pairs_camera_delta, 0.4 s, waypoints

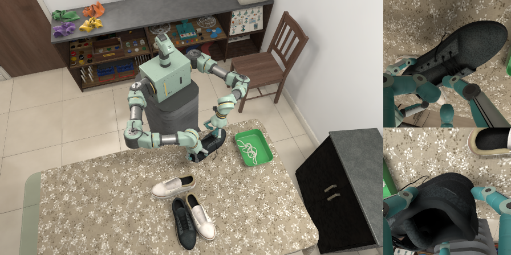R 30 146 1454, 17 39 90, -94 -22 27, 91, tips 0 -57 146, 46 22 146, -47 22 147. L 129 32 1435, -20 65 73, 72 -41 56, 9, tips 0 0 147, 16 -9 109, -16 -10 109. Base. Camera 1564, -1 -52 -85

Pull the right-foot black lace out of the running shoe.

R: position x=-1 y=+0 z=-1 rotation rx=+0.3 ry=+0.3 rz=-0.2 grip=-15 thumb thumb_x=-1 thumb_y=+30 thumb_z=-4 index index_x=-19 index_y=-13 index_z=-4 middle middle_x=+31 middle_y=-25 middle_z=-11 | L: position x=-5 y=+15 z=+32 rotation rx=+11.2 ry=+10.7 rz=-6.2 grip=+1 index index_x=+0 index_y=+0 index_z=+0 middle middle_x=+0 middle_y=+0 middle_z=+0 | base forward=+0 left=+0 turn_left=+0.0
